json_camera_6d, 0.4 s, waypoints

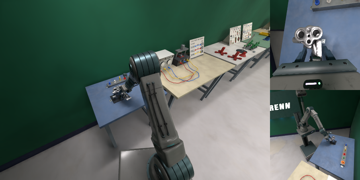R -109 21 872, -47 46 75, 71 -30 63, 59. Camera 1526, 0 -71 -70
{"arm": {"position": [-0.109, 0.021, 0.872], "rotation": [-0.515, -0.837, 0.186, 0.715, -0.300, 0.632], "gripper": 0.059}}

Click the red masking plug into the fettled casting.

{"arm": {"position": [-0.089, -0.009, 0.849], "rotation": [-0.511, -0.839, 0.187, 0.713, -0.292, 0.637], "gripper": 0.034}}
